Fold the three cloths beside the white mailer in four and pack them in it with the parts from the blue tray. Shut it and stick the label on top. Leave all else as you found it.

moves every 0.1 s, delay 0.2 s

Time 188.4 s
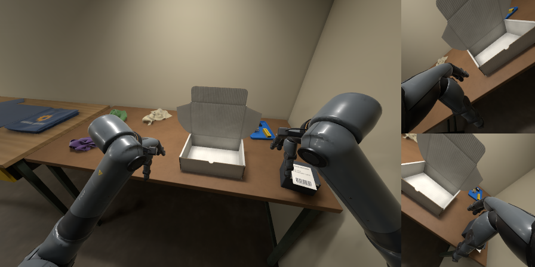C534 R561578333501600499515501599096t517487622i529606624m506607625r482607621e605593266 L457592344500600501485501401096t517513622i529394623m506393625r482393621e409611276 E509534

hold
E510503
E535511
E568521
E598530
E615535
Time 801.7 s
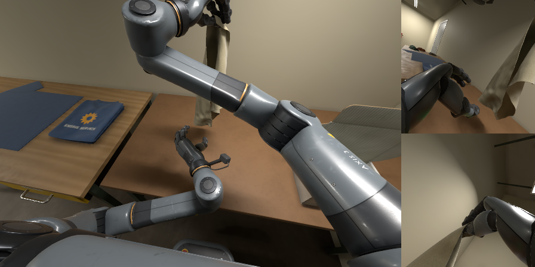C549 R511523374567553551532416545000t516541624i524552625m506550626r487548621e545555305 L496602342515536592591532473060t517491624i527415625m506415624r484415621e430618269 E509549

L521501511499486499500
L521503517500487498500
L518504521500488498500
L515504524500488498500
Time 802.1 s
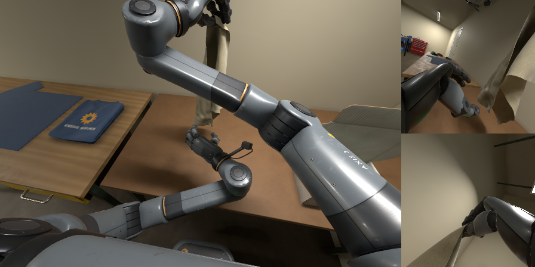C549 R511523374567553551532416545000t516541624i524552625m506550626r487548621e545555305 L504603347495537593595530493060t517491624i527415625m506415624r484415621e450618274 E509549

L511504525499491499500
L506504525
L502503522e504492514
L500502517e498493514
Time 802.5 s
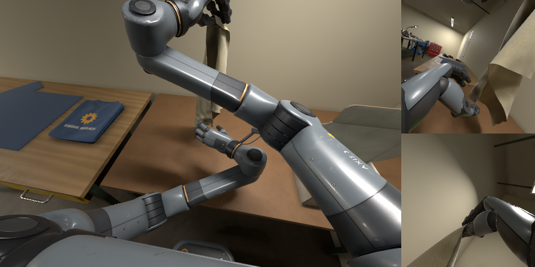C549 R511523374567553551532416545000t516541624i524552625m506550626r487548621e545555305 L508605357483538591596529505060t517491624i527415625m506415624r484415621e463614279 E509549

L499501511e498495509
Le499498503
hold
hold
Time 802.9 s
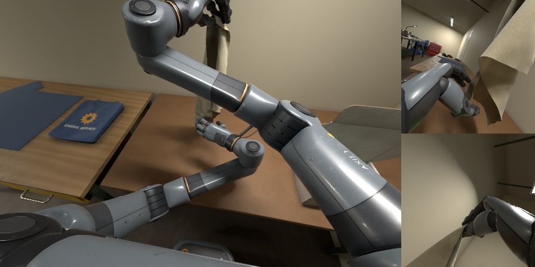C549 R511523374567553551532416545000t516541624i524552625m506550626r487548621e545555305 L508606362484538591596529505060t517491624i527415625m506415624r484415621e463612283 E509549

hold
hold
hold
hold
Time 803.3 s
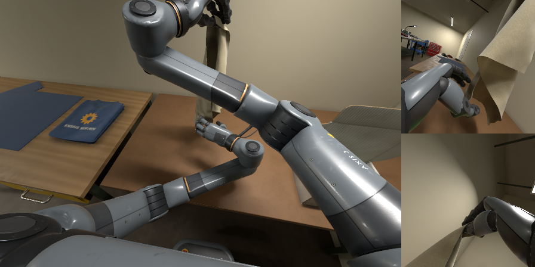C549 R511523374567553551532416545000t516541624i524552625m506550626r487548621e545555305 L508606362484538591596529505060t517491624i527415625m506415624r484415621e463612283 E509549

hold
hold
hold
hold
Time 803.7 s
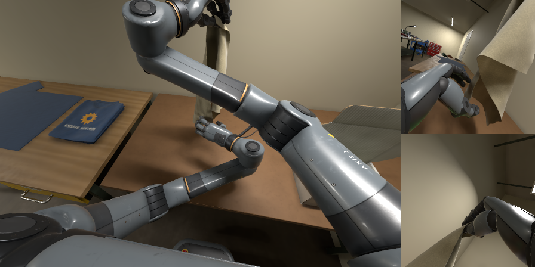C549 R511523374567553551532416545000t516541624i524552625m506550626r487548621e545555305 L508606362484538591596529505060t517491624i527415625m506415624r484415621e463612283 E509549

hold
hold
hold
hold
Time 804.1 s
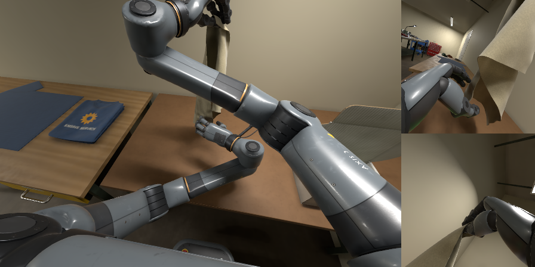C549 R511523374567553551532416545000t516541624i524552625m506550626r487548621e545555305 L508606362484538591596529505060t517491624i527415625m506415624r484415621e463612283 E509549

hold
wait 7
L494499500
L488497501501500499500e492505495
L485497501e493507491
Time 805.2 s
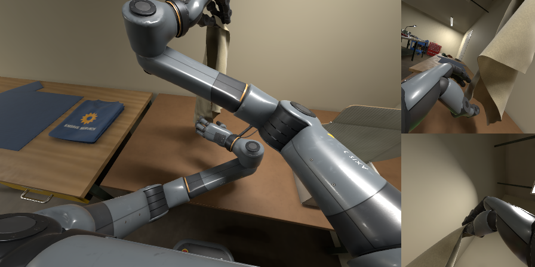C549 R511523374567553551532416545000t516541624i524552625m506550626r487548621e545555305 L507606362484538591596529505060t517491624i527415625m506415624r484415621e462612282 E509549

L486497501e493506493
L491498500
hold
hold
